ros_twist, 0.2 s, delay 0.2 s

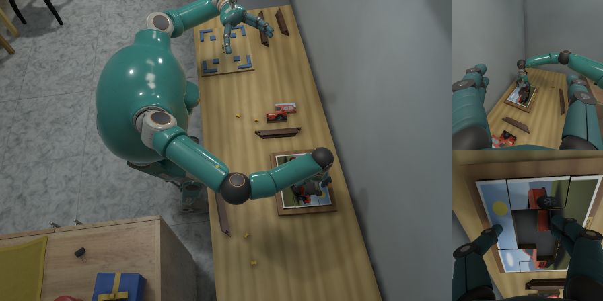R 567 -381 53, 0 2 -100, -100 3 0, 81, tips 0 -51 146, 12 46 147, -12 47 147. L 389 -26 471, 34 -93 -15, -94 -34 -6, 126, tips 0 75 145, 12 -74 147, -12 -74 147. Base. Camera 283 -833 1228, -1 48 -87, 99 -10 -7

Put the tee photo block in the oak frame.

right_twist: {linear: {x: 0.118, y: 0.004, z: -0.010}, angular: {x: 0.00, y: 0.00, z: 0.00}}
right_gripper: {position: 0.073}
right_thumb: {thumb_x: 0.000, thumb_y: 0.007, thumb_z: 0.000}
right_index: {index_x: 0.000, index_y: 0.000, index_z: 0.000}
right_middle: {middle_x: 0.000, middle_y: 0.000, middle_z: 0.000}
left_twist: {linear: {x: 0.000, y: 0.000, z: 0.000}, angular: {x: 0.00, y: 0.00, z: 0.00}}
left_gripper: {position: 0.126}
left_thumb: {thumb_x: 0.000, thumb_y: 0.000, thumb_z: 0.000}
left_index: {index_x: 0.000, index_y: 0.000, index_z: 0.000}
left_middle: {middle_x: 0.000, middle_y: 0.000, middle_z: 0.000}
cmd_vel: {linear: {x: 0.000, y: 0.000}, angular: {z: 0.00}}
